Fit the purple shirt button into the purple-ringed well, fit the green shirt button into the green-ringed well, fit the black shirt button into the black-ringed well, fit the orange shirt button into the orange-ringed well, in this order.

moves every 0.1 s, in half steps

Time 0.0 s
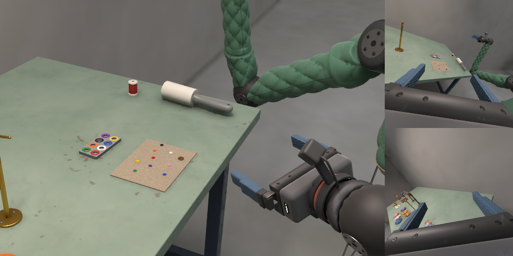C530 R482580616407518467470516594110e562690650 L534608418451516585582475552110e655677341

R504496498 L503498500500500500490
L496502510497498497500
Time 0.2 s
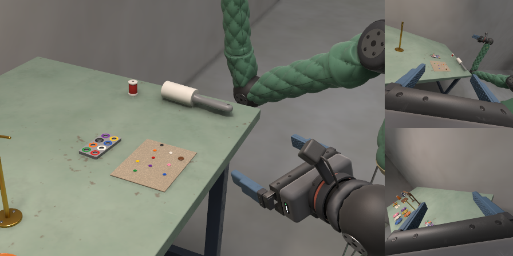C530 R482580616407518467470516594110e562690650 L534608418451517585581475552101e655677341

L485508527493492493481
L473516546487488490500
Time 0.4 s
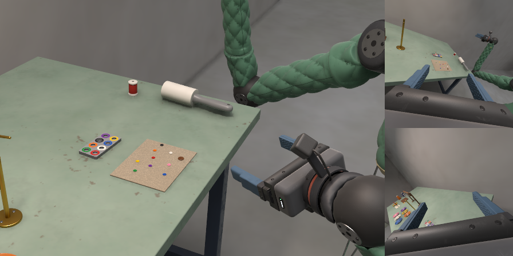C530 R482579616407518467470516594110e562690650 L531610422448521583579474556090e653675340

L465524563483488486489
L456528575481486485500
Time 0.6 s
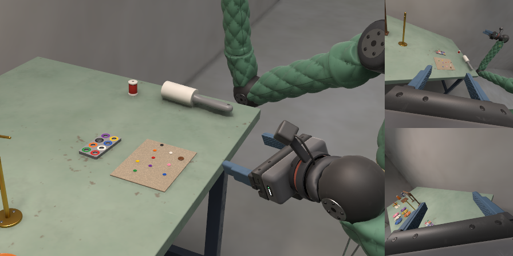C530 R482580616407518467470516594110e562690650 L527613430446530579575473561079e649671339

L454532577481484485490
R503496500 L452534579481484485500
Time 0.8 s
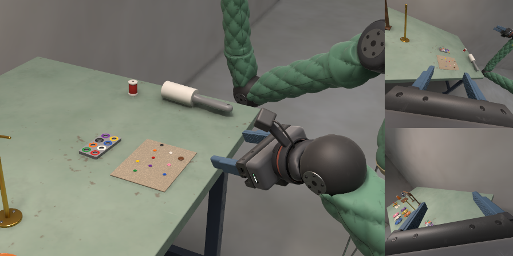C530 R481580616407518467470516594110e562690650 L521617438443538573569474567069e641667340

L454536580481484485490
L455538579481486485500
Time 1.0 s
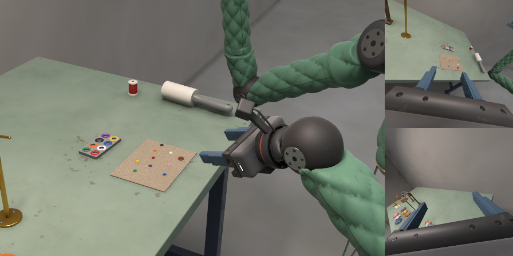C530 R481580616407518467470516594110e562690650 L515621447442546567564474573059e633663343

L455538579481486485490
L454538577483484486500
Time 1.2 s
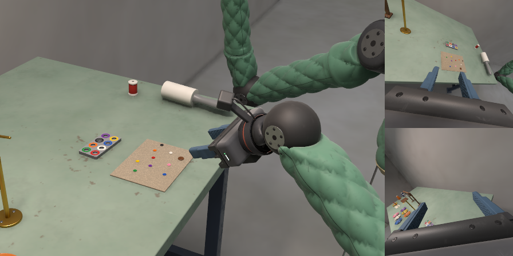C530 R481580616407518467470516594110e562690650 L510626456442554561558476578049e623660347

L455540576483484486489
L455542576481484485500
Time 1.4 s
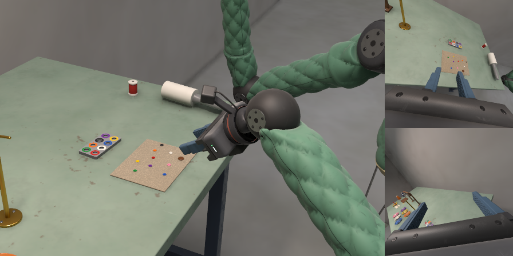C530 R481580616407518467470516594110e562690650 L505631464442561553552478582038e613658352

R503496497 L456542575481486485490
L455546576481486485500
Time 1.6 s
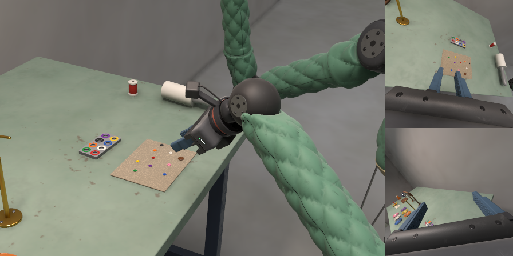C530 R481580616407518467470516594110e562690650 L499636473443568546547481586028e604655358

L458548573481484485490
L458550573481484485500
